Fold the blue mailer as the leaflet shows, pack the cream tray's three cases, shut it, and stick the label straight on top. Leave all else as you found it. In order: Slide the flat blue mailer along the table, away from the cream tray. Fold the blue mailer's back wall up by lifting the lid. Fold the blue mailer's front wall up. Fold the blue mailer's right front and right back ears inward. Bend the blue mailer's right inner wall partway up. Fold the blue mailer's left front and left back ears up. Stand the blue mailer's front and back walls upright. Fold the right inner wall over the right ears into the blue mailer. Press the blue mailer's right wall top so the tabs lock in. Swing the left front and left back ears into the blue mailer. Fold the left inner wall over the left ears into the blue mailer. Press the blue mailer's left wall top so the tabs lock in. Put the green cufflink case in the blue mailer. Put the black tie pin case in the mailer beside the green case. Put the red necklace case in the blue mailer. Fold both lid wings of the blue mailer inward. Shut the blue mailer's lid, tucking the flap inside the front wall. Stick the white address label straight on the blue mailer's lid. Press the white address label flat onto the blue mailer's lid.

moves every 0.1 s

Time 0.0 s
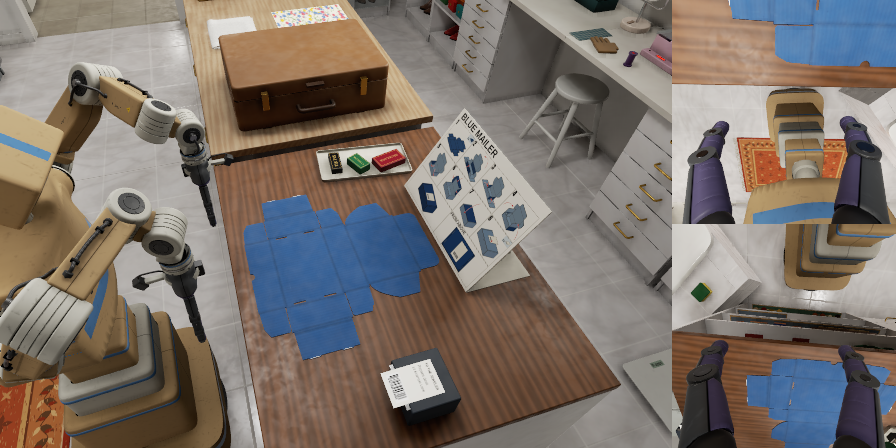C548 R428709377500600500465500594126t500426646i500574647e402638328 L417716461500600500535500406126t500575646i500426647e363643483

R498499501 L498499501
R498497501 L498497500
R498492500e508499501 L498492500e500494498
R499485500e512496501 L498486501e500487498
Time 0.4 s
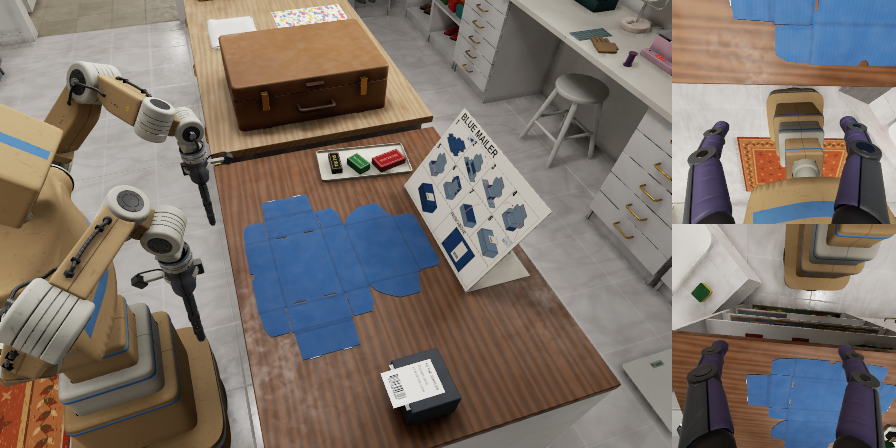C548 R428706377500600500465500594126t500426646i500574647e403637328 L417713461500600500535500406126t500575646i500426647e363642482

R499479500e509488502 L499480501e499481498
R498475501e502481503 L498476501e499479495
R498472501e498477504 L498471500e497477494
R498473501e498477504 L498473500e498478494
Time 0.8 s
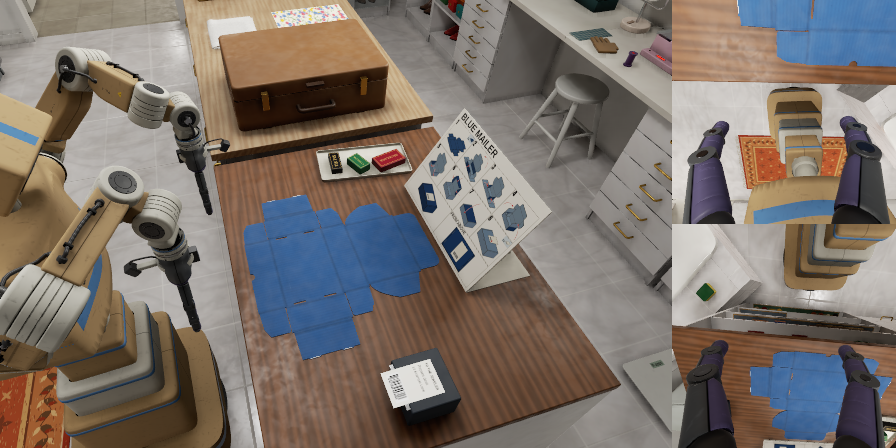C548 R428696377500600500465500594126t500426646i500574647e404630328 L417703461500600500535500406126t500575646i500426647e361633481

R498476501e499478503 L499476501e499479496
R499478501e500479502 L499478501e500480498
R499478500e500479502 L499479501e500480498
R499477500e500478502 L498478500e500479498
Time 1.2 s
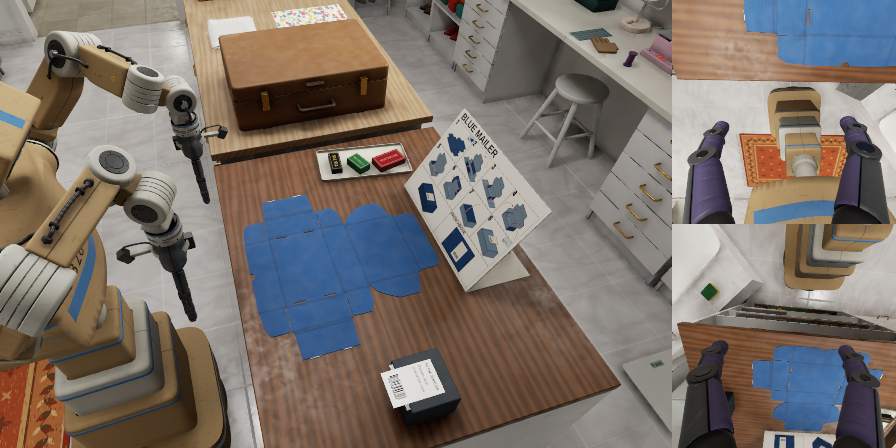C548 R428687377500600500465500594126t500426646i500574647e403620329 L417694461500600500535500406126t500575646i500426647e360623479

R498478500e501479502 L498478500e500480498
R498479501e501480502 L498478501e501480499
R498477501e500479502 L498477501e500479498
R499477501e500479502 L498478501e500480498
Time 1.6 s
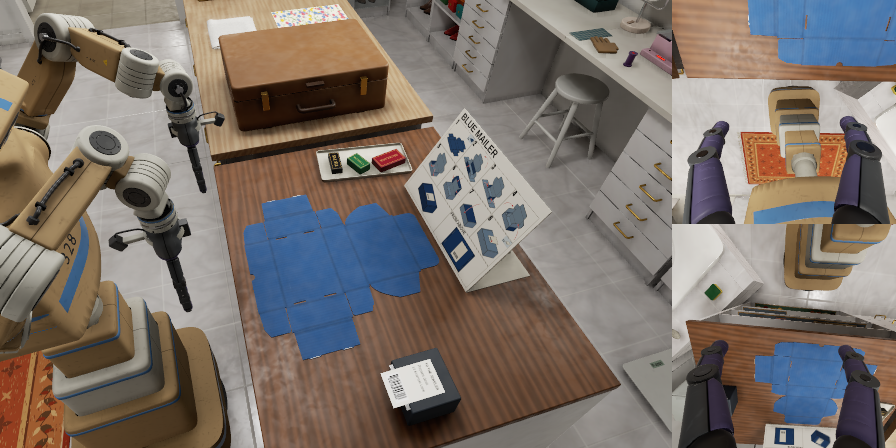C548 R428678377500600500465500594126t500426646i500574647e403611329 L417685461500600500535500406126t500575646i500426647e360614479

R499477501e500479502 L499478500e500480498
R498478501e501479502 L499479500e501480498
R498479501e501479502 L498479501e501479499
R498482501e503481501 L498482501e501480501
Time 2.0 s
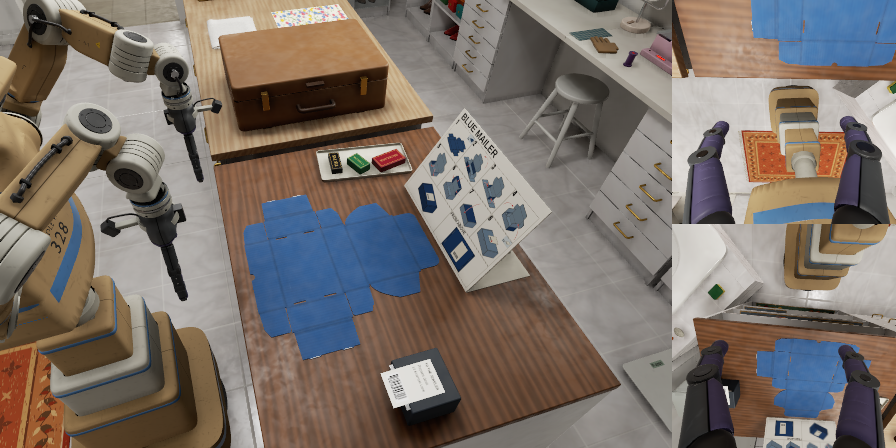C548 R428669378500600500465500594126t500426646i500574647e403602329 L417676461500600500535500406126t500575646i500426647e359604478

R499488500e504487500 L498488501e502485501
R499494500
hold
hold
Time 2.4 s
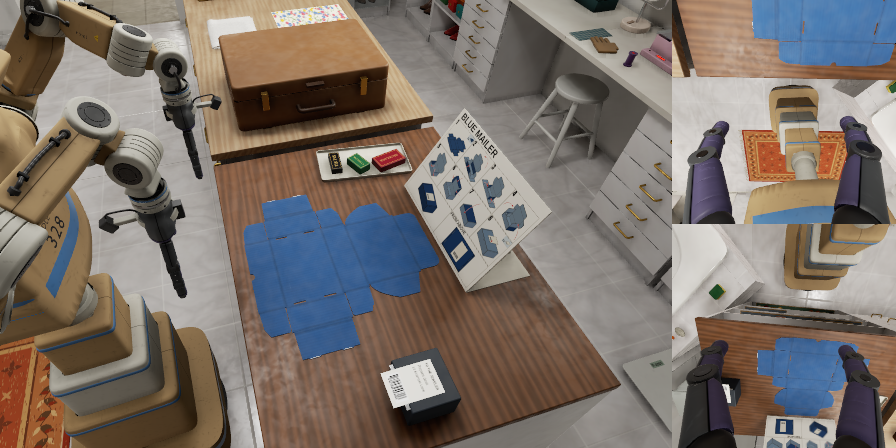C548 R428667377500600500465500594126t500426646i500574647e404599328 L417675461500600500535500406126t500575646i500426647e360600479

hold
hold
R522517509502499495500t500505500i500494500e505502506 L516518517502504491500t500495500i500506500
R546536517505498490500t500512500i500488500e516511510 L534539534504508482500t500488500i500512500
R558545522506498488500t500512500i500489500 L542550542504509478500t500488500i500512500
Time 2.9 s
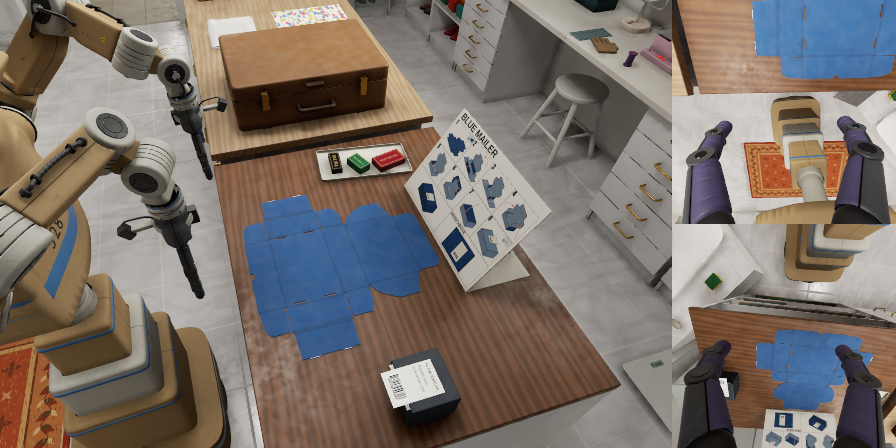C548 R437675381506600503464499593119t500431646i500567647e407600331 L424682468512599503529499404120t500569646i500432647e362603486

R559545522506498487500t500510499i500490499 L542550541504509476500t500490500i500511500e512529546
R557544520506498486500t500507500i500489500 L540548539504509474500t500493500i500511500e512538549
R556545519506498485500t500505500i500489500e531537510 L539549539505509473500t500495500i500511500e511548551
R556545519506499484500t500505500i500488500 L538550539506508473500t500495500i500511500e509560550
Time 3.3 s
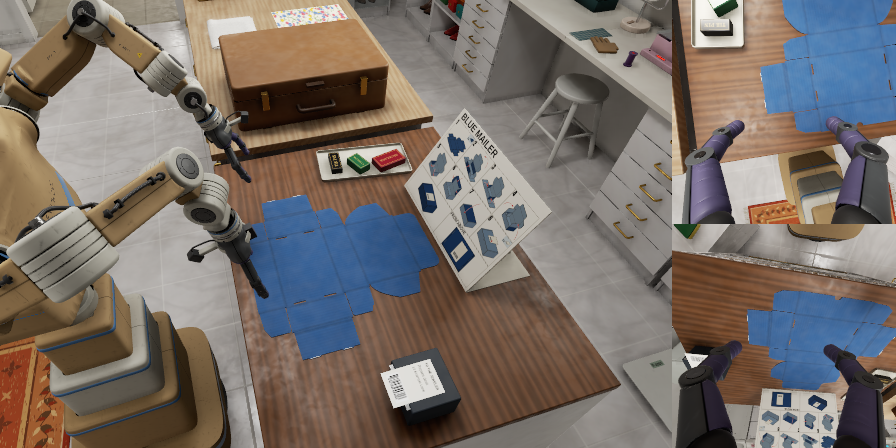C548 R460692389521597510461499592097t500442646i500556647e419613336 L441701483541591505518497402097t500558646i500445647e366618505

R555544519507499484500t500506500i500489500 L535545536506506475500t500494500i500511500e505562542
R551542518506499485500t500507500i500489500 L521529525504503483500t500493500i500511500
R542535514505499486500t500508500i500488500e518540511 L506509510t500492500i500511500
R529524509504500489500t500508500i500488500e514536506 Lt500492500i500512500
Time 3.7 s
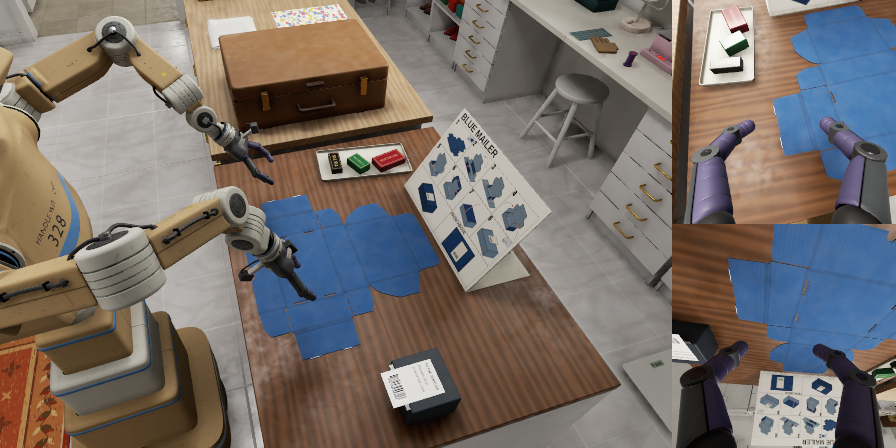C548 R485712398541589518459500591073t500451646i500541647e428629341 L454716496565576506510500401074t500549646i500459647e367635517

R516513504t500508500i500488500 Lt500492500i500512500
R507505502501500497500t500508500i500488500 Lt500492500i500512500
Rt500508500i500488500 Lt500492500i500513500
Rt500512500i500487500 Lt500489500i500513500
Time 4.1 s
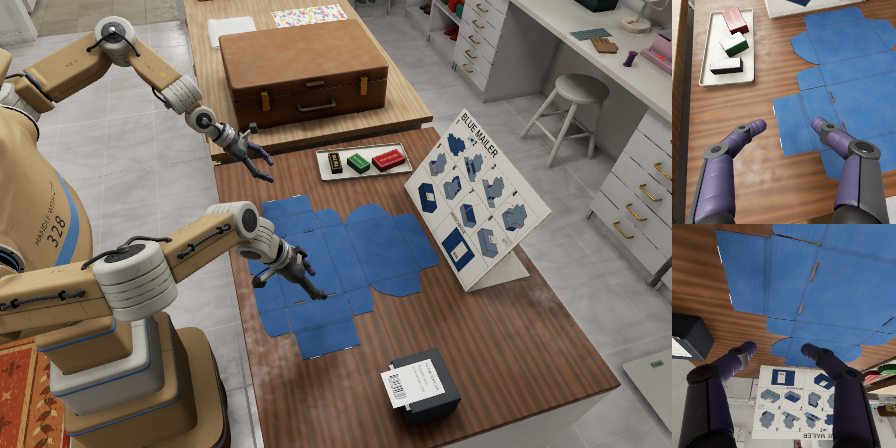C548 R490716399545587520459500591049t500461646i500526647e430634342 L454716495565576507510500401049t500539646i500473647e367635517

Rt500512500i500487500 Lt500488500i500513500
Rt500512500i500488500 Lt500487500i500512500
Rt500512500i500494500 Lt500487499i500506499
R498498499t500513500i500495500 L498498499t500487499i500505499
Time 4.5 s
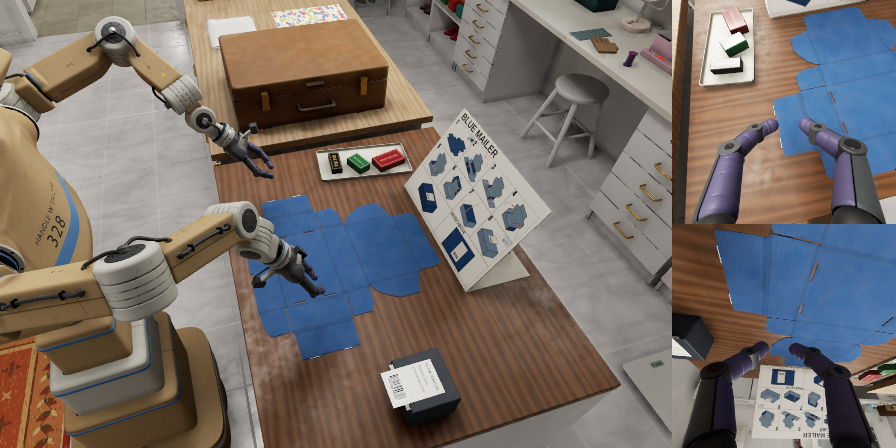C548 R490716399546587520459500591023t500474646i500514647e430634342 L454716495565576507510500401023t500526647i500486647e367635517

R497497499t500513500 L497497499t500487500
Rt500504498i500491497 Lt500497499i500510497
Rt500504500i500499500 Lt500498500i500501500
Rt500502500i500501500 Lt500495498i500506498
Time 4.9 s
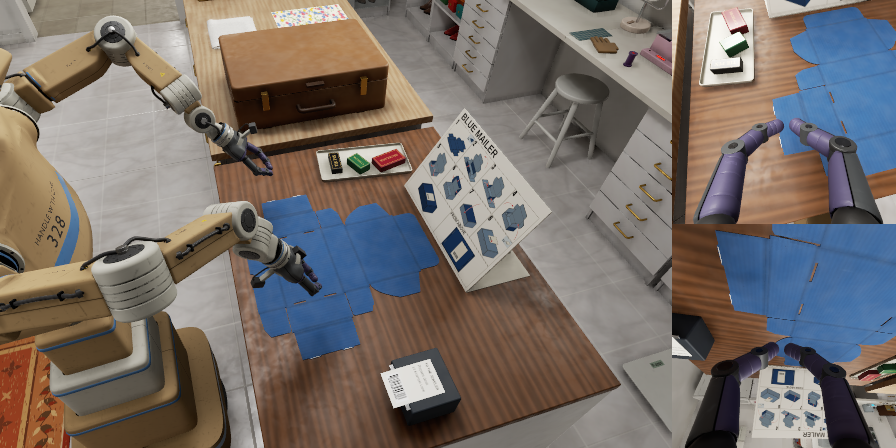C548 R489716399546587520459500591005t500486645i500507646e430634342 L453716495565576506510500401005t500515645i500493645e367635517

Lt500487496i500513494
Lt500499500i500501500 B502500499
Rt500501500 Lt500502502i500494503 B508499496
B517497492
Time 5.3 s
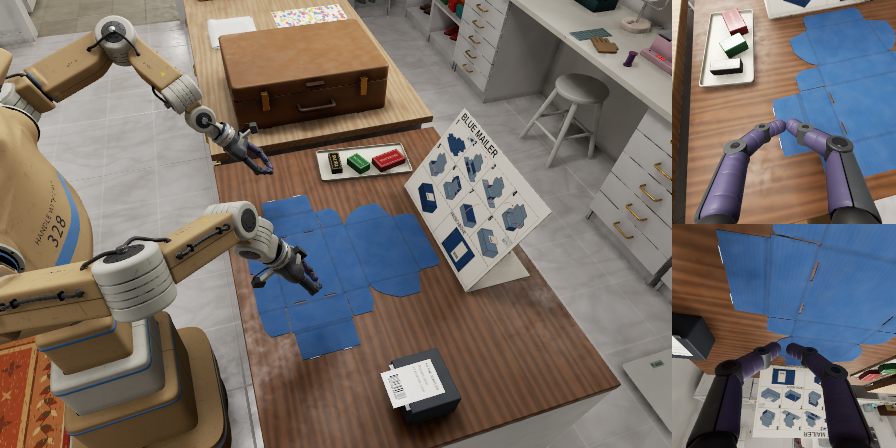C548 R490715399546587520460500591005t500488646i500510647e431634342 L454716495565575506510500401000t500510645i500495645e369635517

B526496489
L502500500500500500500i500498500 B531495486
B532495485
B530495486
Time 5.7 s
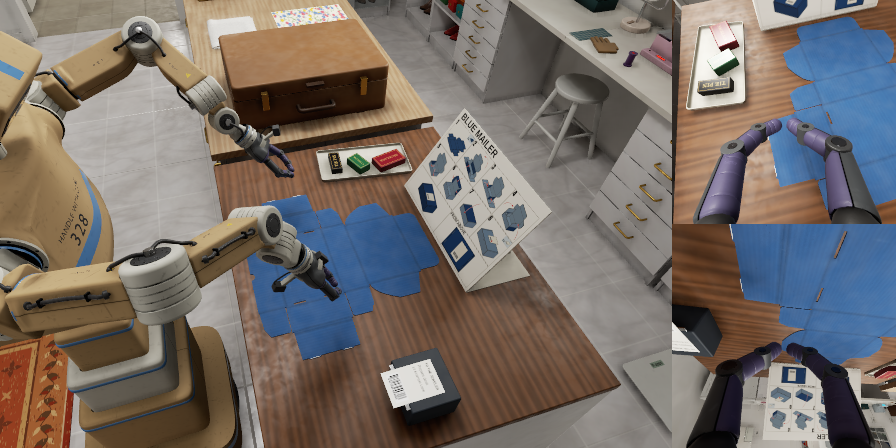C548 R503716395546587518463500593005t500489646i500511647e440634340 L471716493565576504506500400005t500511646i500490647e385635518

B523496490
B514498494
hold
hold
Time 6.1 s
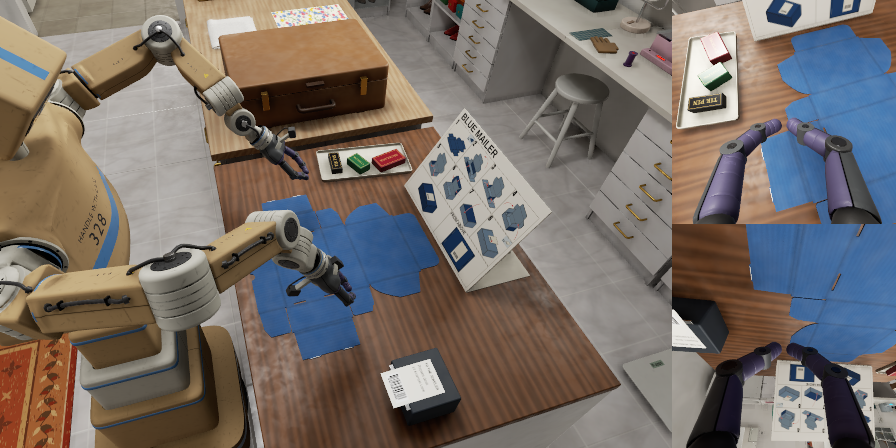C548 R509716392547587517465500594005t500489646i500511647e445634339 L479716491566575502504500400005t500511646i500490646e394634519

hold
hold
hold
hold
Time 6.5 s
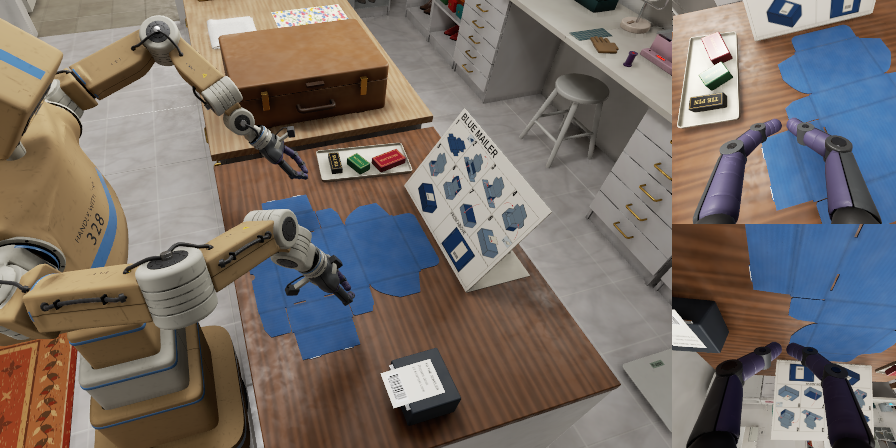C548 R508716392547587517465500594005t500489646i500511647e445634339 L478716491566575502504500400005t500511646i500490646e394635518

hold
hold
hold
hold
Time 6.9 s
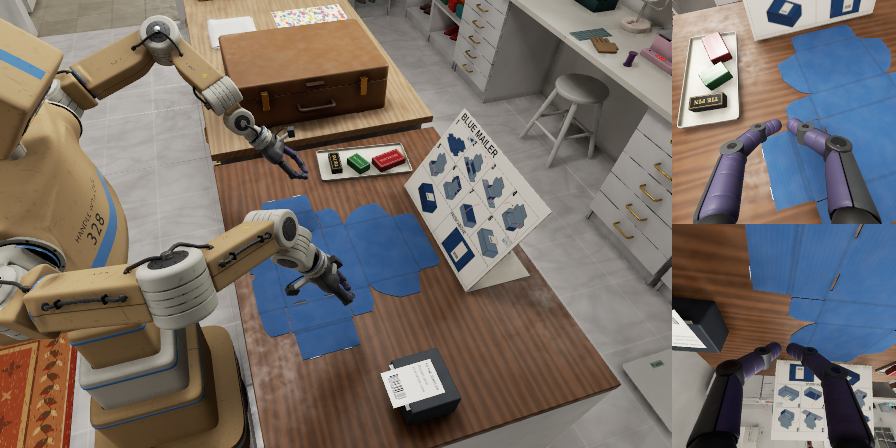C548 R508716392547587517465500594005t500489646i500511647e445634339 L478716491566575502504500400005t500511646i500490646e394635518

R504514498 L504514502
R510530496e507529505 L509530503e509530499
R513538494 L511538504e511538497
R513536494 L511537504500501500500
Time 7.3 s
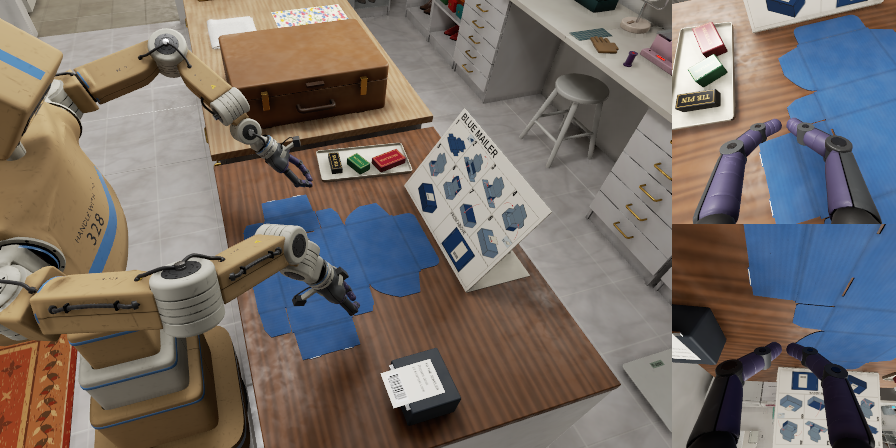C548 R511724391546587517465500594005t500489646i500511647e447643340 L481724492565576502504500400005t500511646i500490646e396644518

R510532495 L509532504
R508528495 L506528503
R505519496500501499500 L504520502
R502510498 L502510501
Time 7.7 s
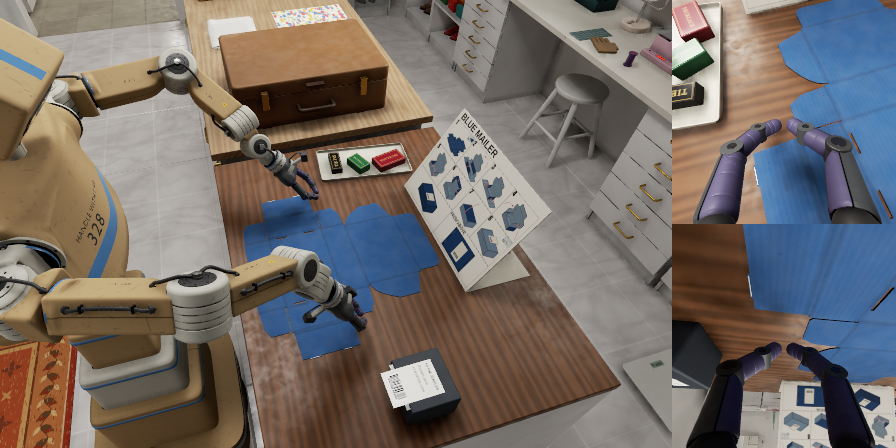C548 R516738389546587517465500594005t500489646i500511647e448651343 L485738493565576502503500400005t500511646i500490646e399654515

L500503501
hold
hold
hold
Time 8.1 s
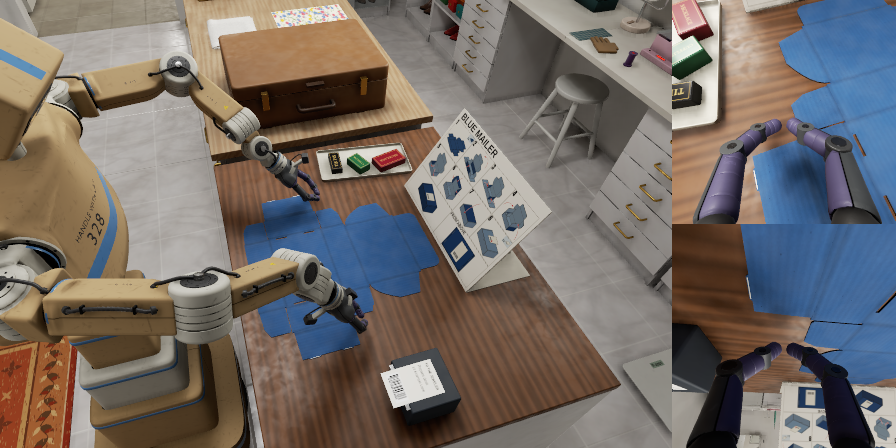C548 R517740389547587517466500594005t500489646i500511647e448652343 L486740494565576502503500400005t500511646i500490646e399655515

R498508500 L498508499
R498518499e500521504 L498518498
R497523499e499522504 L498523498
R496520498 L497520497
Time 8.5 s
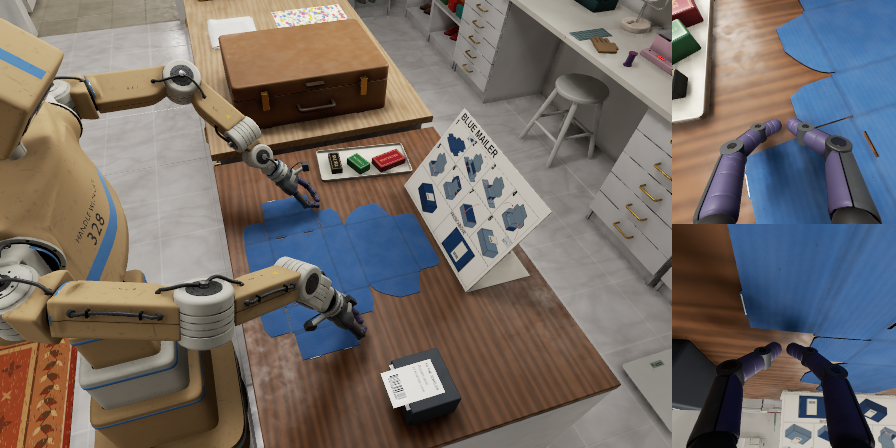C548 R517746389547587517466500594005t500489646i500511647e448658343 L486747493565576502503500400005t500511646i500490646e400659513

R491512498 L492512494e500514498
R485503495 L486504490e497510504
R476503492 L478504487
R470503489t500499501 L471504486
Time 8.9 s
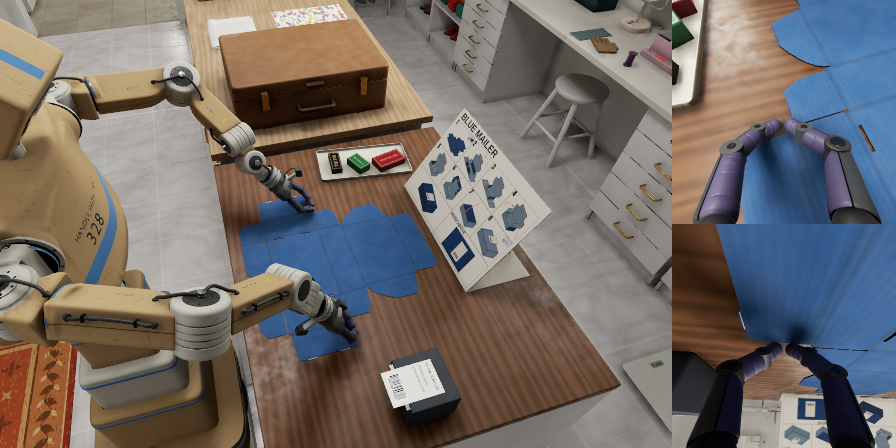C548 R511749387548586517466501594002t500490645i500509646e448658339 L481749489567575502504500400003t500509645i500490646e399662515

R464503487t500498501 L464504485t500503501
R461503485i500502501 L461504485t500504502i500500501
R461503485t500497501 L461504486
R461503486500500502500i500503501 L461504486t500505502
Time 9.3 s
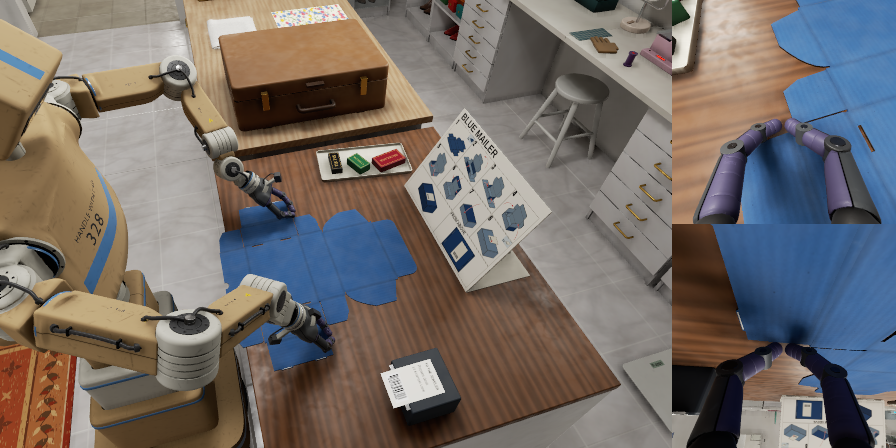C548 R498749382549586517466501594002t500490646i500509646e446657327 L468749484567574502504500400003t500509645i500490646e396661520

R461503486e495497482 L461504486
R462503486t500497501 L462504486t500505502
R468503488i500504502 L467504489i500499501
R474503491 L474504491t500505502
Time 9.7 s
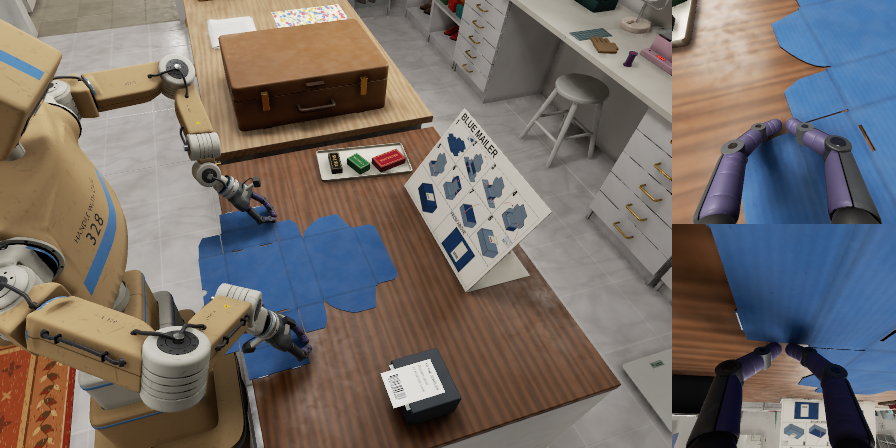C548 R483749376548586517466500594004t500489646i500509646e444655320 L453749478567574502503500400004t500510646i500490647e394661522

R482503494t500498502 L482504494
R489503496i500504502 L488504496i500499500
R493503498i500505502 Lt500505501
hold
Li500499500
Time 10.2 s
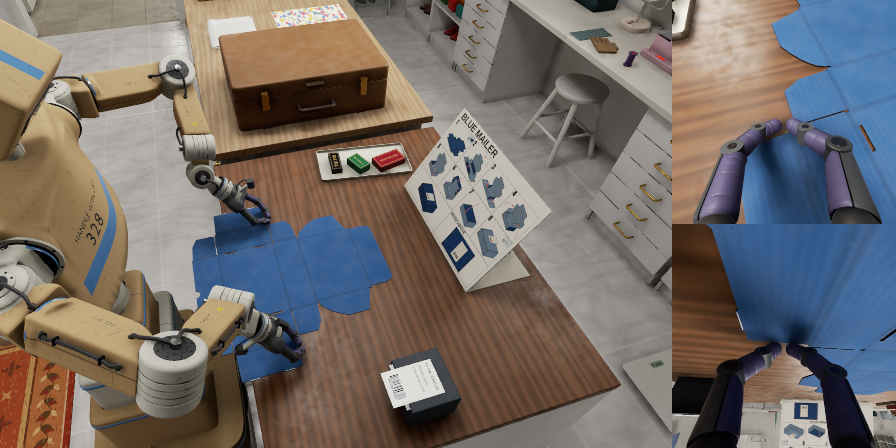C548 R480748375548586517466500594004t500489646i500510647e443655318 L450749477567575502504500400004t500510646i500490646e394662522

Lt500505502
R495502498t500497501 L496502498i500498501
R494490494501498501500 L499492495498500503500
R492478489503495501500 L504482490495499505500t500506502
R487474488507489501500t500500499i500500499 L511478481490497507500t500503501
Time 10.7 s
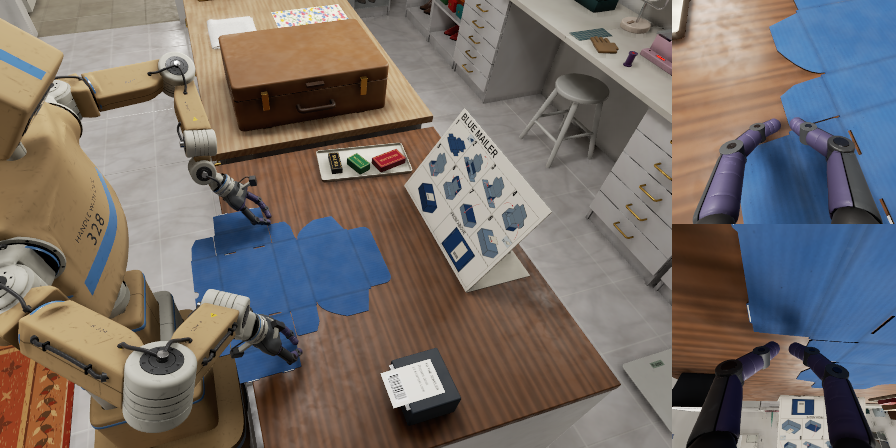C548 R478743373546586522462497592010t500487647i500514648e440653312 L451745474563578499505495400011t500516647i500488647e395659522

R478479488510483501500t500502499i500498499 L515483472485495511500t500497499i500501499
R471485490513477501500i500497499 L518489463480494514500
R469489492514475501500 L519492459477493516500t500496499i500501500
R468490492515474500500 L520494458476493517500
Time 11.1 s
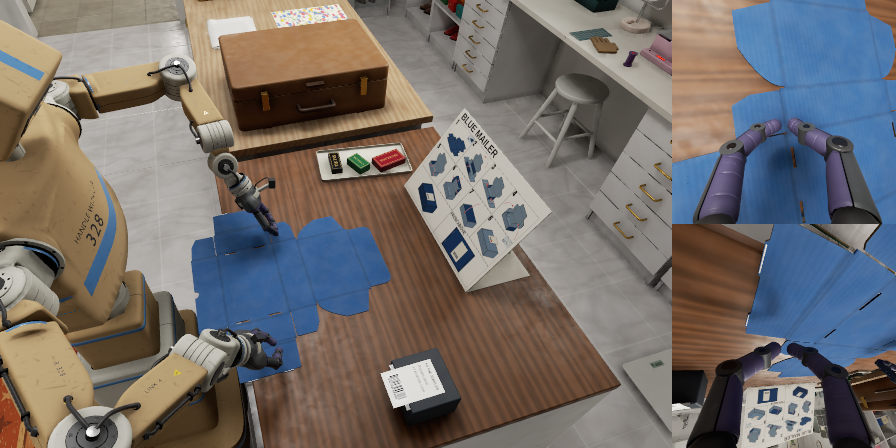C548 R467738369535581546438483577006t500489646i500511647e424655291 L458741460549586483516472405006t500512646i500489646e398658516

R468491492516473500500 L520495459476493516500
R467495491516474500500 L517497462478494515500
R467499491516476498500 L514501468482495512500
R466505490516478495500 L510507477487496508500
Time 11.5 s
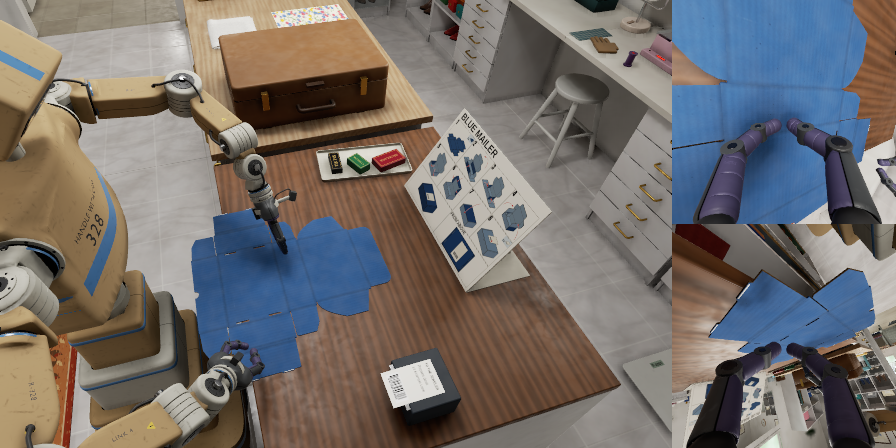C548 R452736366512565575413470539005t500489646i500510647e409658281 L466741442531585458535448422005t500511646i500489647e403663505

R466511488517479493500 L505512487493498504500
R466516487518480492500 L501516494497499502500
R467519487518481491500e507516506 L500517497
R469521490519484491500e513523510 L499511499
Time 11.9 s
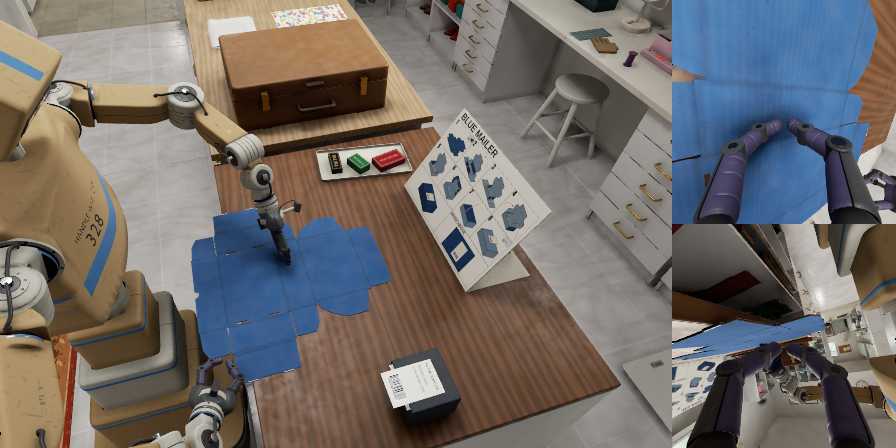C548 R439742361497546589404474509005t500489646i500510647e408662280 L468747439529584454537446425004t500511646i500491646e404668500

R473521493520486492500e517531515 L499504500500500499500
R481521498522490494500e515546521 Li500496502
R487522504523493496500 Li500494502
R489522511523495497500 Li500493503
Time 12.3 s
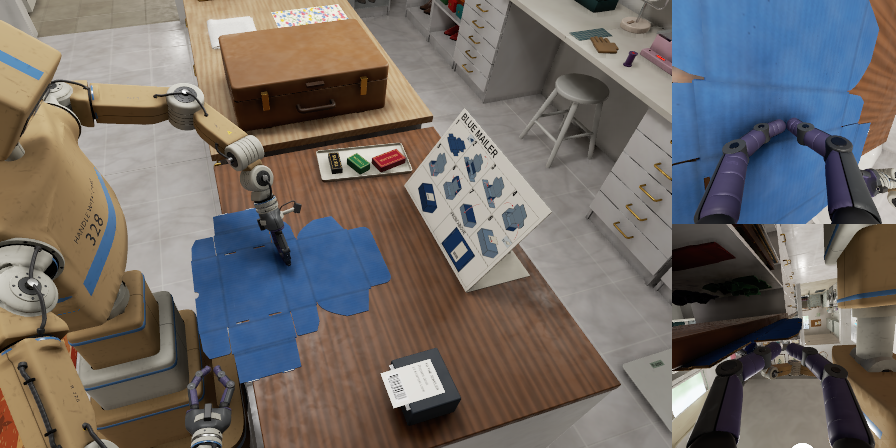C548 R431752360483514598402485485005t500489646i500510647e413681288 L468748439529584454537446425000t500511646i500494644e404669500

R490521518522497498500 Li500492503
R488517529517500500500 Li500491504
R487510541511501501500 Li500490504
R488502551505501500500 Li500489504
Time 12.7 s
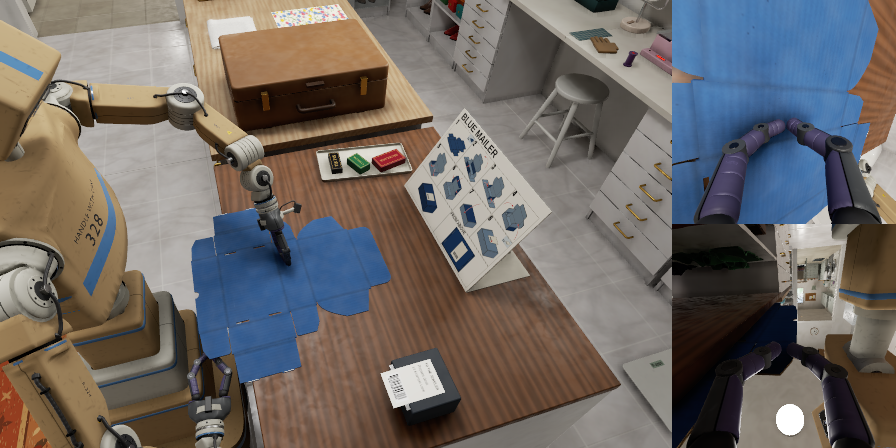C548 R426757371482493598402490481005t500489646i500510647e406705302 L468748439530584454537446425001t500511646i500494645e404669500

R487498556 Li500488504
R489493552499501501500
R492487544499500503500 Li500487505
R496475531497500507500 Li500486505
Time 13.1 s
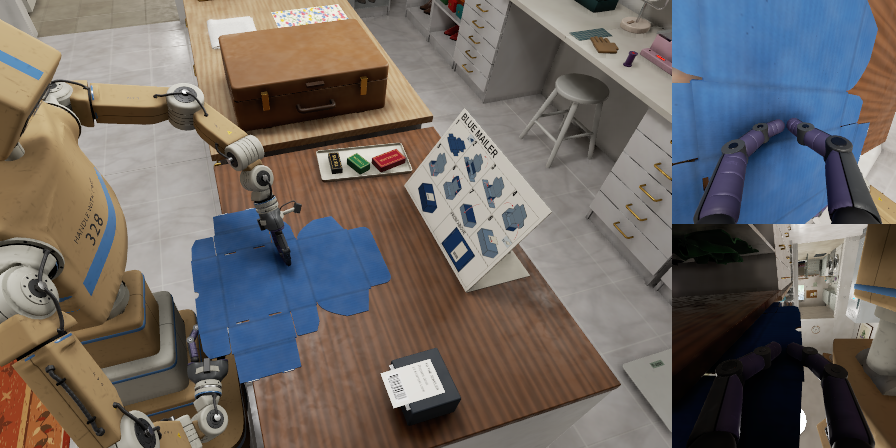C548 R422754394482491598403487481005t500489646i500510647e412705307 L468748439530584454537446425002t500511646i500493645e404669500

R502463517495501512500
R508452509493502519500 Li500485505
R513446506492502524500 Li500484505
R518444507491502527500
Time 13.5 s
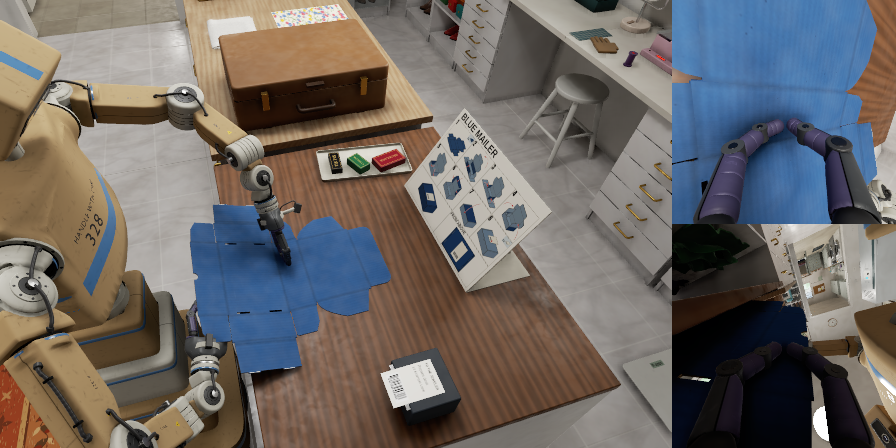C548 R425737398486496599408463486005t500489646i500511647e419690298 L468748438530584454537446425002t500511646i500492645e404669500

R522447508491503528500 Li500483506
R527451509491503530500
R530455510491504531500e506472492 Li500482506
R532461510491504530500
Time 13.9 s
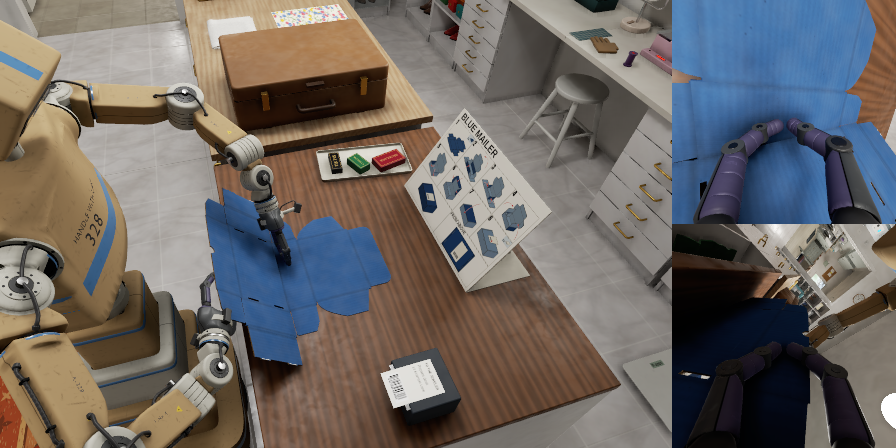C548 R436718401491505599432427498005t500489646i500510647e420676292 L468747438530584454537445425003t500511646i500492646e404668500

R533464511491505529500
R523476508494504520500 Li500481506
hold
R500497501t500501499 Li500480506
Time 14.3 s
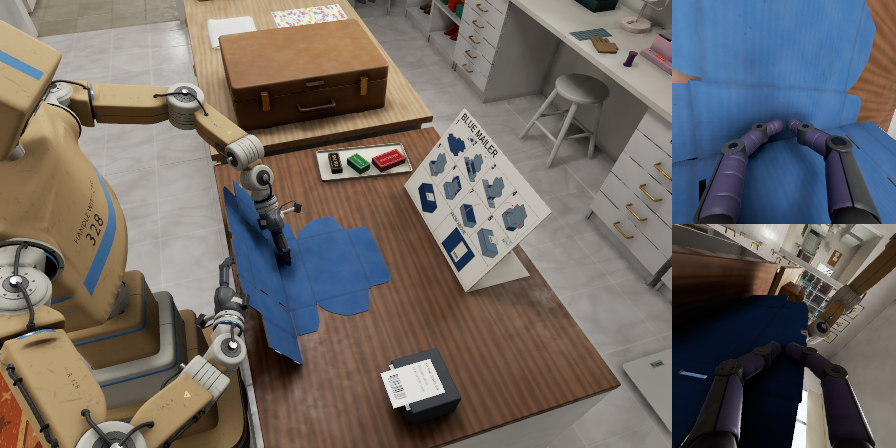C548 R446709404494512599456411508005t500488646i500510647e422671292 L468747438530584454537445425004t500511646i500491646e404668500

R499499500500500500500
Li500480505
R498500500500500499500
R486512495503499491500 Li500479505
R471528487507497482500
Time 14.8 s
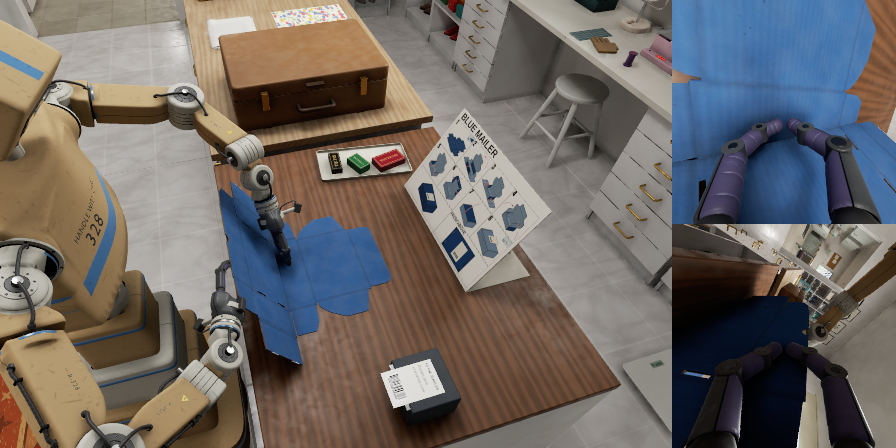C548 R442712402493509599448415504004t500489645i500510647e421672291 L468747438530584454537445425004t500511646i500491646e404668500

R464539481509496477500
R466542480508496477500 Li500478506
R471545478507496480500
R478547476506497483500
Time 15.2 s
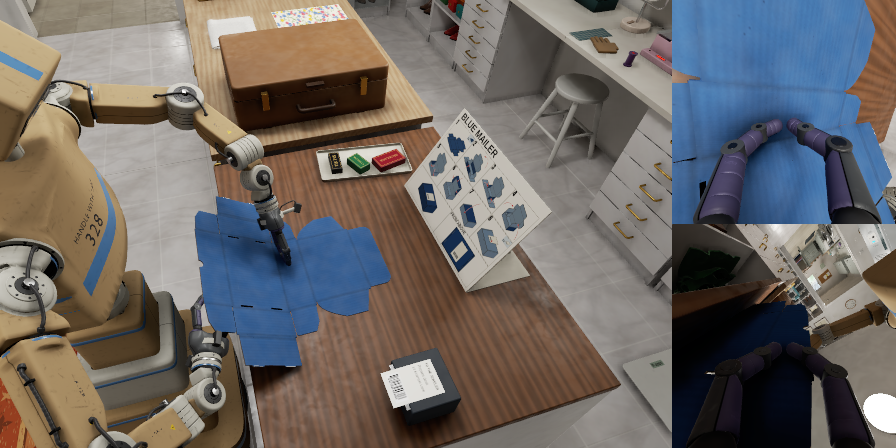C548 R429731393489500599425434492004t500489645i500510647e417681291 L468747438530584454537445425004t500511646i500491646e404668500

R484543473504498488500 L497502503i500478505
R489537467501498493500 L497498503
R498526459497500500500 L495489503499496502500i500478505
R505514454494502506500 L492479503497490505500
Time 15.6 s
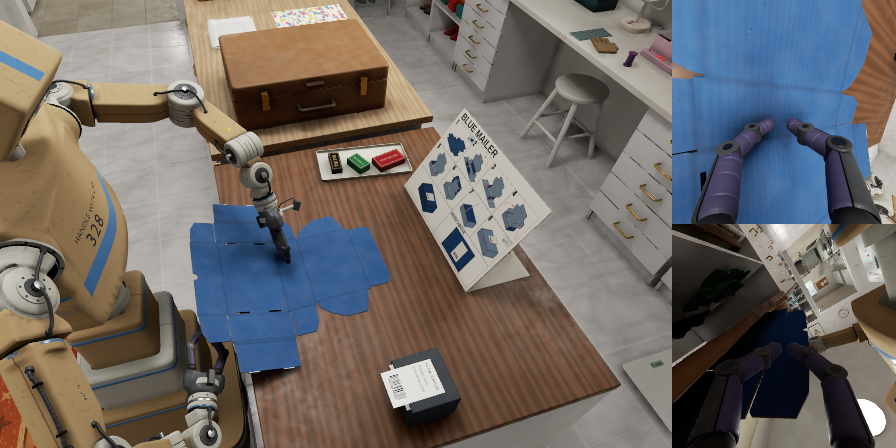C548 R426744380487500599420441490004t500489645i500510647e413688292 L468745438530584454539445426014t500511646i500481649e404667501

R508503455492503512500 L488476503494483509500i500488502
R509495460491504517500 L485479501490476512500i500506499
R510485473490506521500 L482488500486469513500i500517496
R510476485490508525500 L479494499482462514500i500518496
